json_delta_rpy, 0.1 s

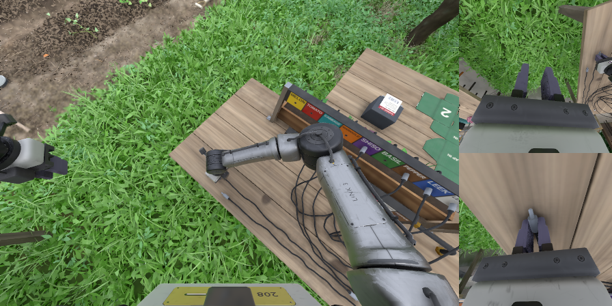R 396 47 13, 0 0 -100, 78 -63 0, 12. L 330 451 333, 0 0 -100, 34 -94 0, 25. Base. Head 0 69. Camera 216 0 741, 36 0 -93, 0 -100 0

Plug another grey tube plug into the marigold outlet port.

{"right": {"position": {"x": 0.6, "y": -7.6, "z": 7.8}, "rotation": {"roll": 0.0, "pitch": 0.0, "yaw": -2.1}, "grip": 0.00}}
